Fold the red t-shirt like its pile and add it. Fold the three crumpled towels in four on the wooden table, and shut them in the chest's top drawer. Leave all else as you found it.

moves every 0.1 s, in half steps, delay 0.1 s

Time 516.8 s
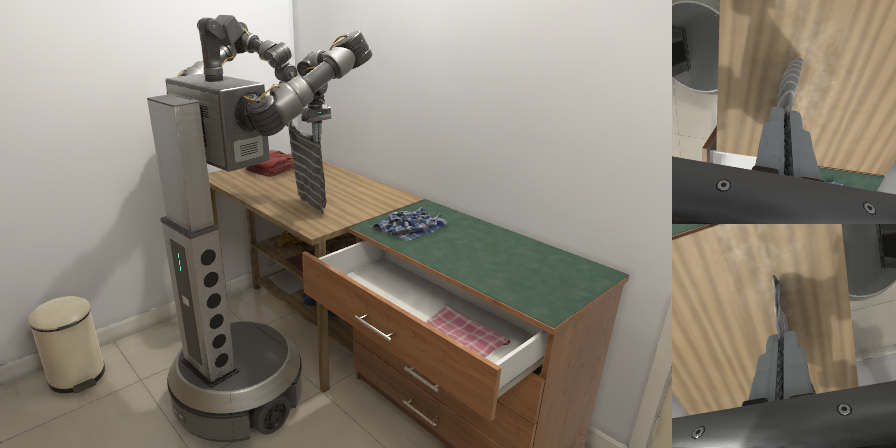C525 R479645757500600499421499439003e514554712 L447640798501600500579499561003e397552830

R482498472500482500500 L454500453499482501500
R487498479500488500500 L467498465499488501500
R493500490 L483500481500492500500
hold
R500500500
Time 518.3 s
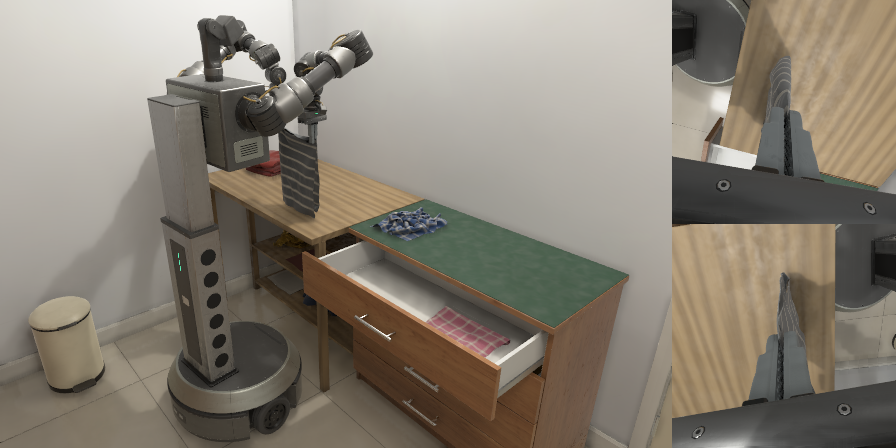C525 R475645752500600500429500430003e514553710 L438640789500600500571500570003e396551830

hold
hold
hold
hold
hold
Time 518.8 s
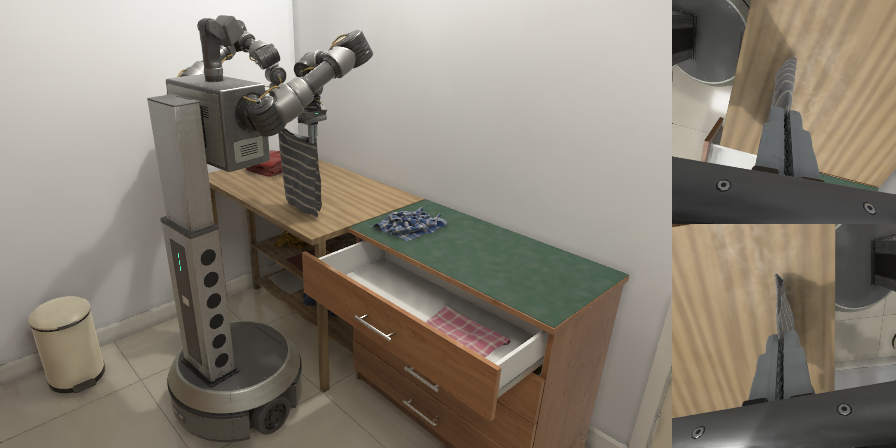C525 R475645752500600500429500430003e514553710 L438640789500600500571500570003e396551830

hold
hold
hold
R510508510 L509506508
R520516519 L520516519
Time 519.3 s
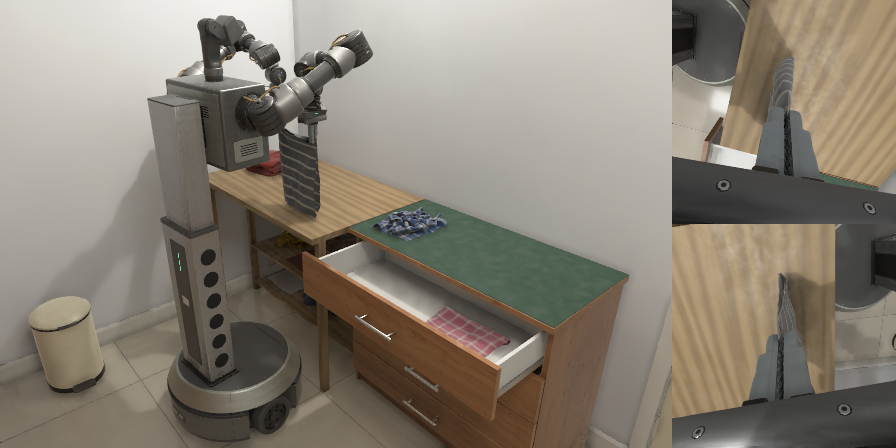C525 R475645752500600500429500430003e514553710 L439640789500600500571500570003e396551830

R532528528 L532528531
R539534535 L537534536
R540538539e505524515 L539536537
R539536537 L537536536500500500500
R535536533501500499500 L536538535
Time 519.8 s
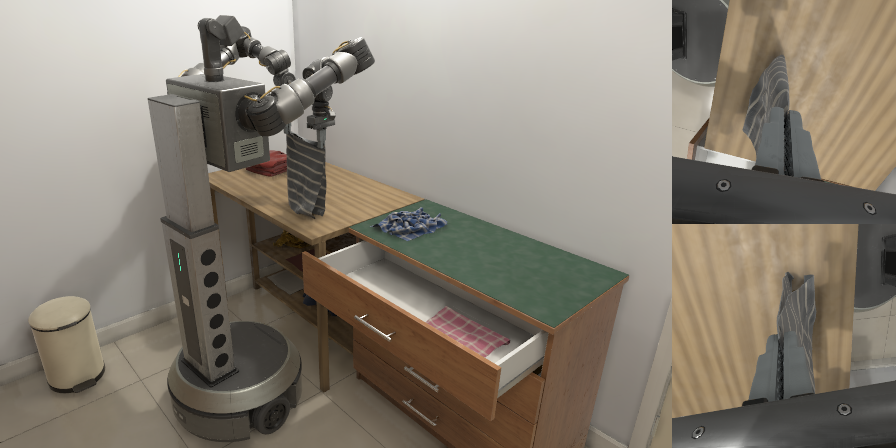C525 R484653760499600499429499430003e516559713 L447647798500600500571500570003e399557831

R535540533 L536540535
R536542535 L536542535
R536542535 L536542535e520526500
R535542533 L535544533
R533544532 L533542532
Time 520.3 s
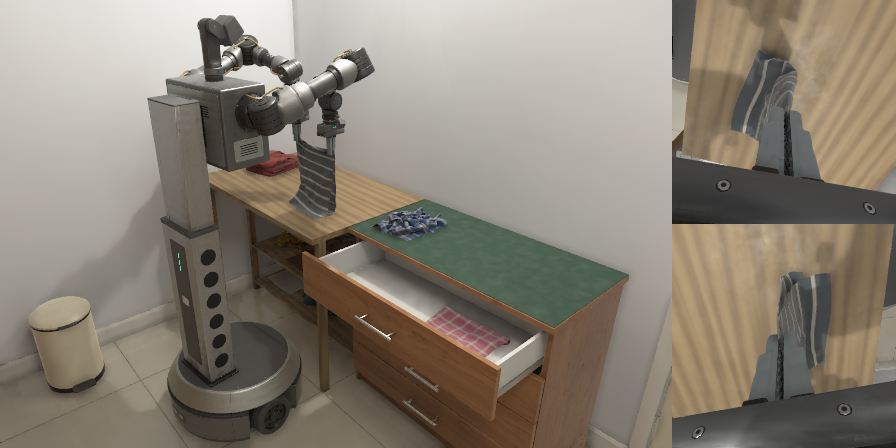C525 R493663769500600499429499430003e517567718 L456658807500600500571500570003e405565832

R533546532 L532544533
R533544535 L532544533
R533544535 L535544533
R535544533 L535544533
R535542533 L535544533
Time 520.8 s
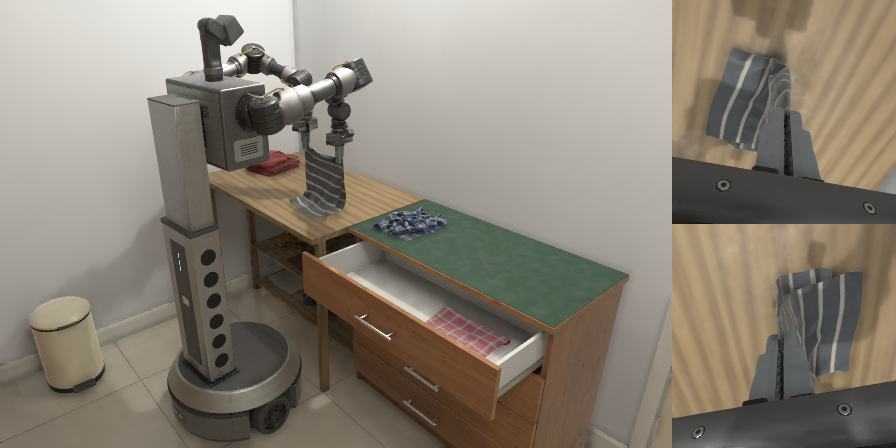C525 R502675778500600499429499430003e516577724 L465670815500600500571500570003e411574831

R533542532 L533542532
R533542532 L533542532
R533544532 L535544533
R535544533 L535544533
R533544532 L533542532
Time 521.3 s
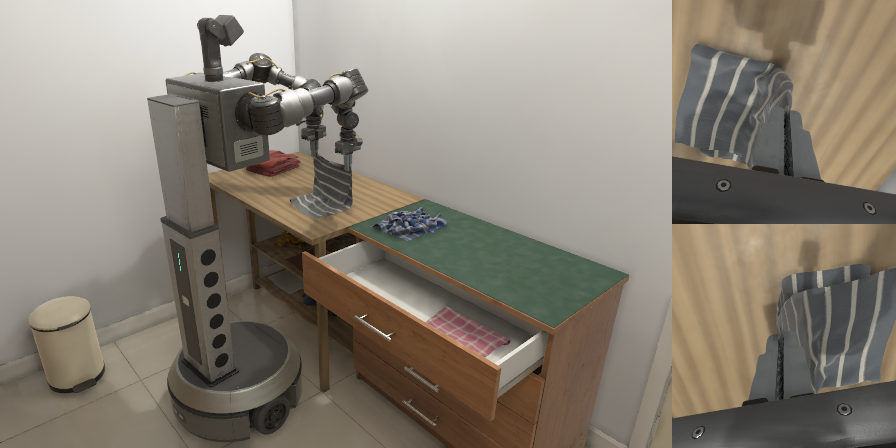C525 R511686786500600499429499430003e512587731 L474681824500600500571500570003e417584828

R527534526 L526534525
R517522517 L517524517
R507510510 L509510508
hold
hold
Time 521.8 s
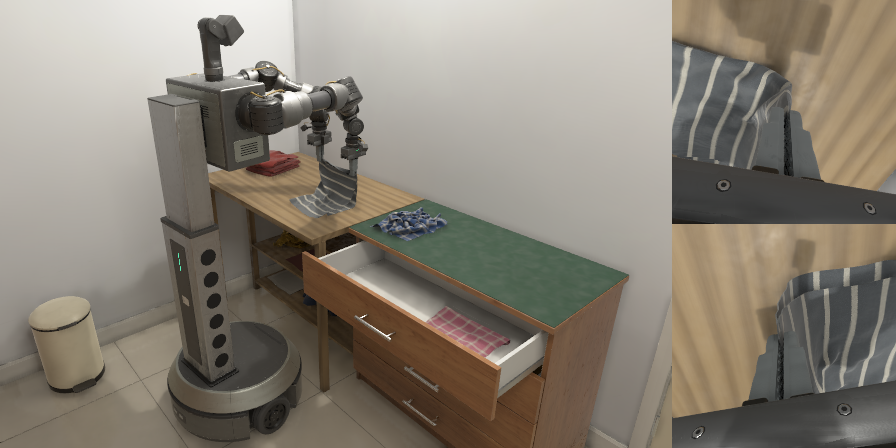C525 R516693791500600500429500430003e507595736 L479688829500600500571500570003e423591823

hold
L500500500
hold
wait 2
R490502490 L490502490
R480504481 L478506479e485492516
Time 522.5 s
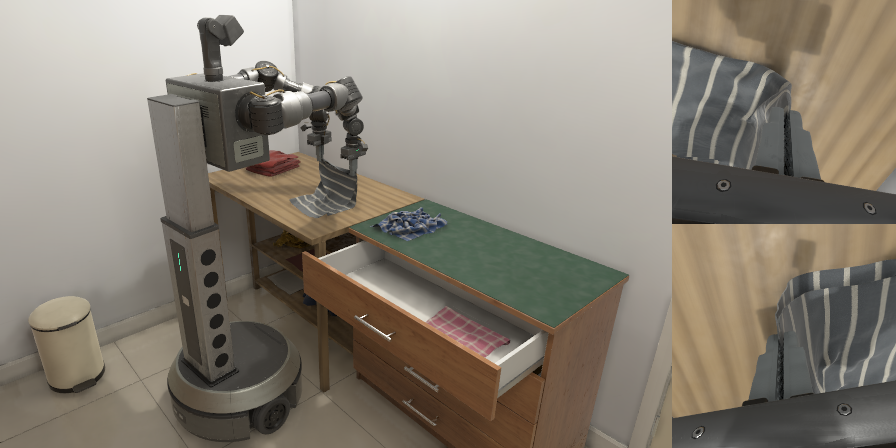C525 R516693791500600500429500430003e507595736 L479688829500600500571500570003e423591823

R471508469 L468510469e478492523
R467510465500498500500 L463514464500498500500e476496524
R461514463 L460518461e476500522
R463516464500498500500 L461520463499498501500
R464518465 L461524465499498501500
